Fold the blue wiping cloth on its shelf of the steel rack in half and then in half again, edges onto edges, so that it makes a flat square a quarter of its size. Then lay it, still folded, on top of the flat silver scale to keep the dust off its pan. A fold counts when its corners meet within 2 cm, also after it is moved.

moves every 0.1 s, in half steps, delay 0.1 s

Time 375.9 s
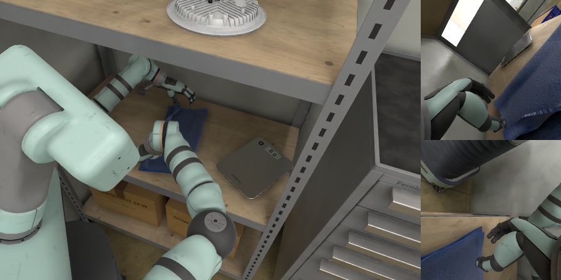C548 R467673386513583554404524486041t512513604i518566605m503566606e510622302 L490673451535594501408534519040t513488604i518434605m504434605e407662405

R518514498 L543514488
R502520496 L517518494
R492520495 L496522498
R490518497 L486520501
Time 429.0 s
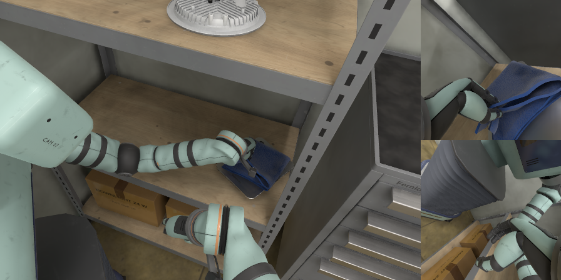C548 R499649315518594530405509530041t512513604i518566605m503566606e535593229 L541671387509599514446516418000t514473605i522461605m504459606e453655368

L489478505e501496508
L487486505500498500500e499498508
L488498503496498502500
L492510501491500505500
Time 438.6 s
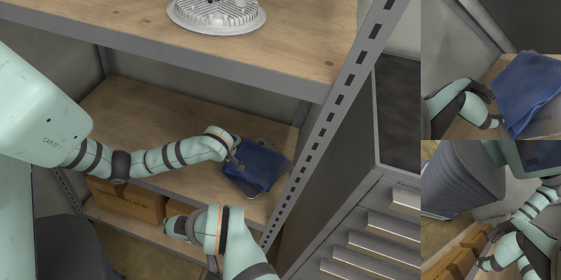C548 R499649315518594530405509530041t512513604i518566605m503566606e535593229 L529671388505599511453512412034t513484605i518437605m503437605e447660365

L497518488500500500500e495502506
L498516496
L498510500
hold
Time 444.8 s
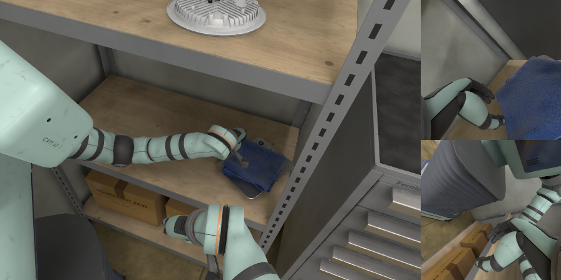C548 R499649315518594530405509530041t512513604i518566605m503566606e535593229 L535669397511597522454525414036t513485605i518436605m504436605e447655377

L503516506
L497510494
L491506485
L488500481
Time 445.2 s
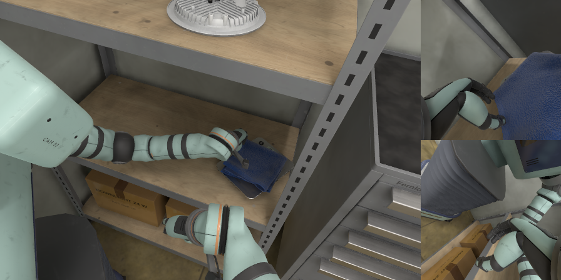C548 R499649315518594530405509530041t512513604i518566605m503566606e535593229 L536674399512597522455525415036t513485605i518436605m504436605e447654378

L484498478
L484498476
L486498477
L486496479
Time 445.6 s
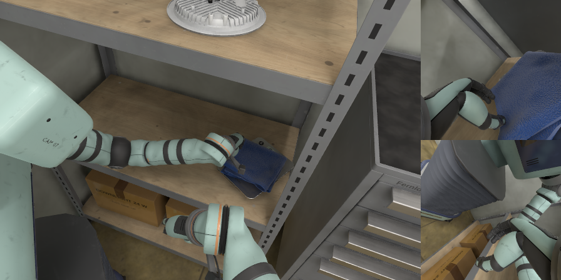C548 R499649315518594530405509530041t512513604i518566605m503566606e535593229 L533674394512597522455526415036t513485605i518436605m504436605e445657375

L486496479
L486494479e497506494
L486484481e499504494
L485472487e501502492
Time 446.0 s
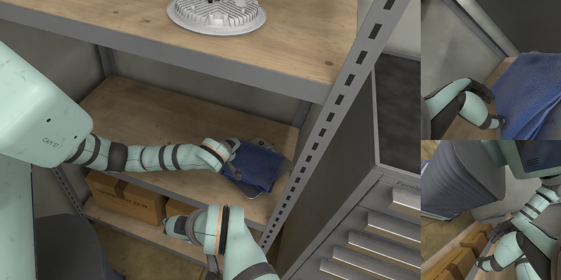C548 R499649315518594530405509530041t512513604i518566605m503566606e535593229 L530674389512597522455526415036t513485605i518436605m504436605e443659373

L477460490498504502500e496504496
L465452493494510503500
L450446497491516507500
L442444500489520509500
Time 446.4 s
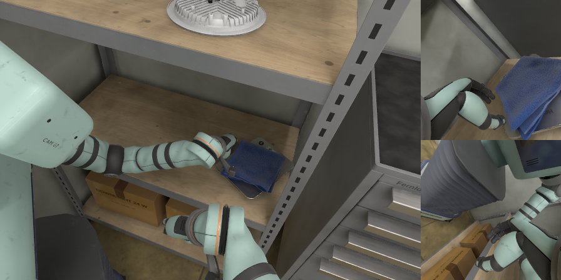C548 R499649315518594530405509530041t512513604i518566605m503566606e535593229 L525666387512597520451523416036t513485605i518436605m504436605e442661371

L450454499489518507500
L464468499493512505500
L482482500
hold
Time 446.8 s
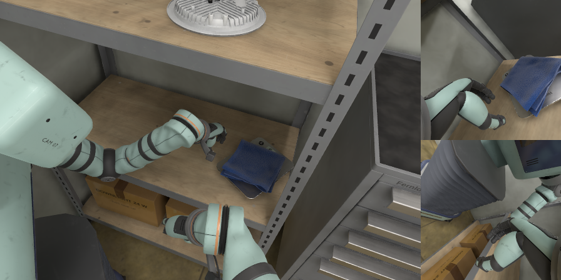C548 R499649315518594530405509530041t512513604i518566605m503566606e535593229 L515657386509599511440515422036t513485605i518436605m504436605e439663369

L498496500500500500500
hold
L500498498
L512506499496496504500
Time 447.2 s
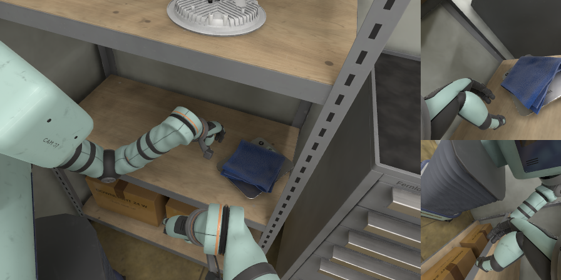C548 R499649315518594530405509530041t512513604i518566605m503566606e535593229 L514656387509599511439514422036t513485605i518436605m504436605e439663369

L526516498491492505500e526488496
L542528500485486509500e539480494
L556538499481482512500e550470499
L558542498481482510500e549464509
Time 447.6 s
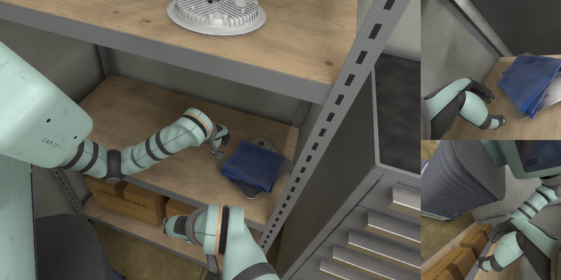C548 R499649315518594530405509530041t512513604i518566605m503566606e535593229 L520661386504600505444506417036t513485605i518436605m504436605e444661367

L552542499485484509500e543466508
L536536501489488505500e527476507
L520530500e511488509
L508522499
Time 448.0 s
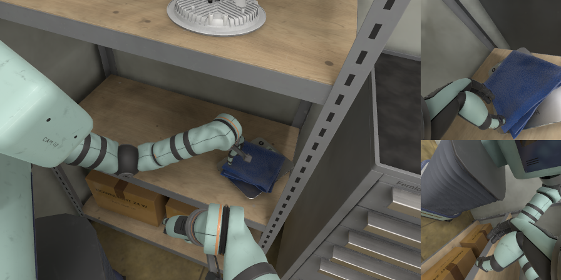C548 R499649315518594530405509530041t512513604i518566605m503566606e535593229 L531670386496600493454492411036t513485605i518436605m504436605e453655367

L500518500
L498512500500500500500
L498506500e502502496
hold
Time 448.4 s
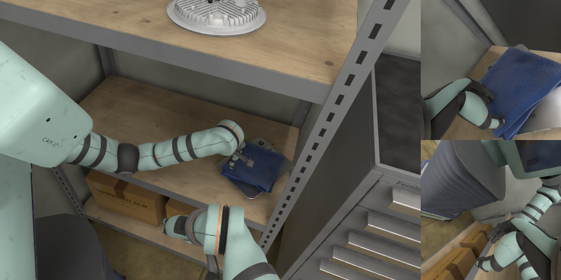C548 R499649315518594530405509530041t512513604i518566605m503566606e535593229 L532675386496600493455492411036t513485605i518436605m504436605e452655368

L498498498
hold
hold
L498488500
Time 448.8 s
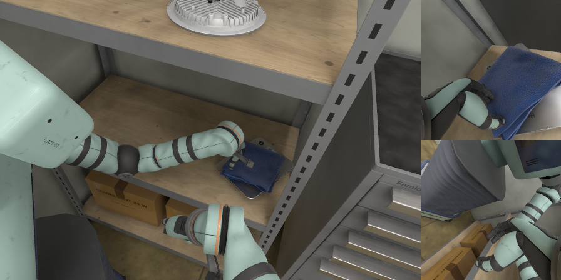C548 R499649315518594530405509530041t512513604i518566605m503566606e535593229 L532676386496600493455492411036t513485605i518436605m504436605e452656368

L496480502
L487476505502500498500
L477476510504498496500
L464486519508496497500
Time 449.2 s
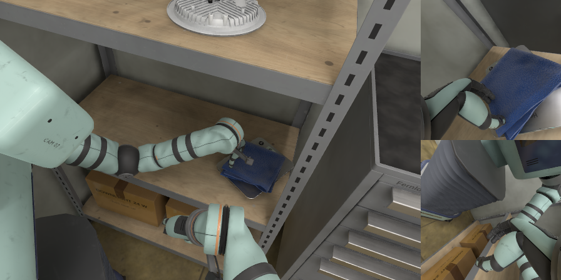C548 R499649315518594530405509530041t512513604i518566605m503566606e535593229 L531673386497600493455493411036t513485605i518436605m504436605e452656367

L458500522510494497500
L468514517506496497500
L483522508
L494520501502500500500
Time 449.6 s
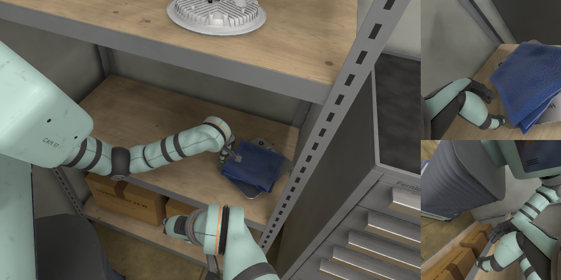C548 R499649315518594530405509530041t512513604i518566605m503566606e535593229 L524673391500600499457499410036t513485605i518436605m504436605e446660369

L498516498
L502508498
L504500496
L507496495
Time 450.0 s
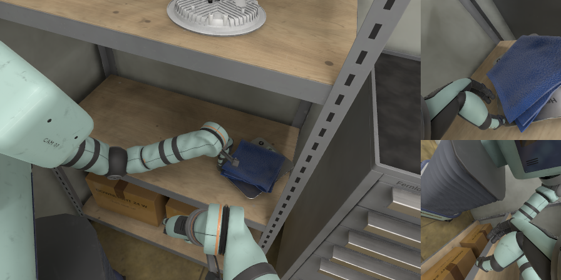C548 R499649315518594530405509530041t512513604i518566605m503566606e535593229 L524677391500600500457500410036t513485605i518436605m504436605e444661369

L507496493
L507496493
L507496495
L502496496
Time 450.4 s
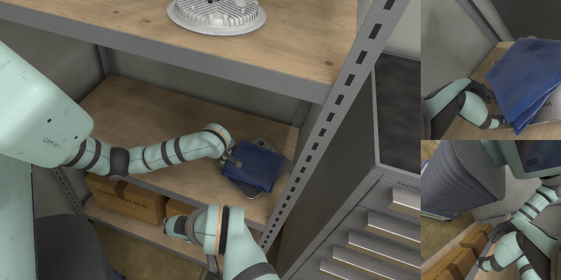C548 R499649315518594530405509530041t512513604i518566605m503566606e535593229 L526677390500600500457500410036t513485605i518436605m504436605e445660369

L498494498
L490490501
L482484504
L478470502e496500504
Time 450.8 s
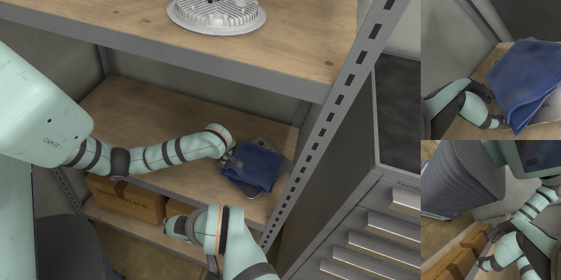C548 R499649315518594530405509530041t512513604i518566605m503566606e535593229 L526676389500600500457500410036t513485605i518436605m504436605e446660368

L476456500
L472446495502506498500
L465440491506512497500
L453436485513520493500
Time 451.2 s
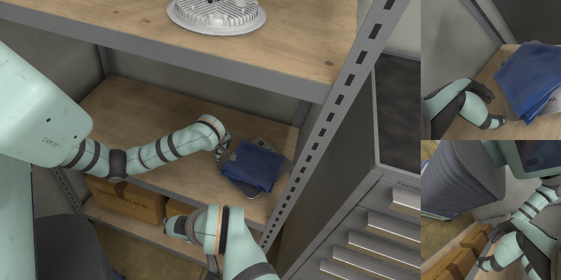C548 R499649315518594530405509530041t512513604i518566605m503566606e535593229 L520668389501600500456501410036t513485605i518436605m504436605e444661367

L445440483515526491500
L453450485513524493500e473510513
L467464489508516497500e483504512
L483480492504508498500
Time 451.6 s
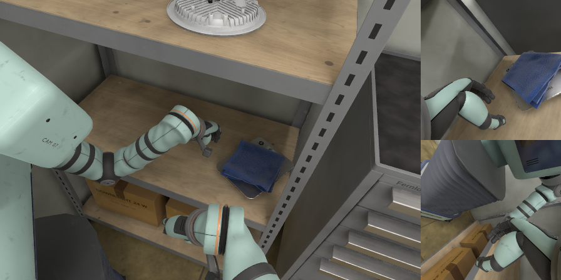C548 R499649315518594530405509530041t512513604i518566605m503566606e535593229 L510656387508599509442512420036t513485605i518436605m504436605e438664367

hold
hold
hold
L488496503502498498500t500503499i500498500m500498500
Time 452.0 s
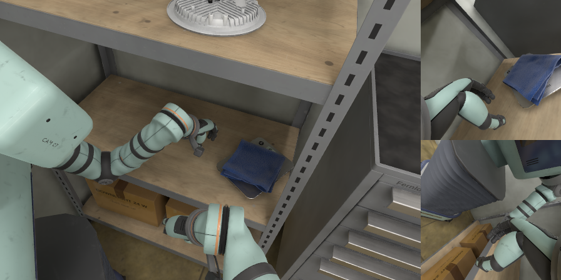C548 R499649315518594530405509530041t512513604i518566605m503566606e535593229 L509654386509599510439514422036t513485605i518436605m504436605e437665368

L473492507506496497500t500508499i500492500m500492500
L457490510509492495500t500513499i500487500m500487500
L445486513513488493500t500515500i500486500m500486500
L438486514513486493500i500490500m500490500
